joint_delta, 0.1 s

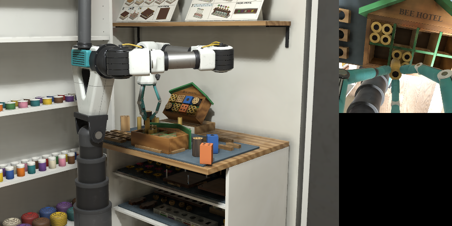R joints 94 32 -86 135 -86 93 24, 260 -43 984, 0 0 -100, -18 -98 0, 17, tips 0 -15 199, 13 7 199, -12 7 199. Torso joints 356. Base. Camera -899 -1743 1370, 59 79 -18, 80 -60 0

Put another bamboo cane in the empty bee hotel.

R494500495502490497501485t500510497i486491494m514493495 B500500500
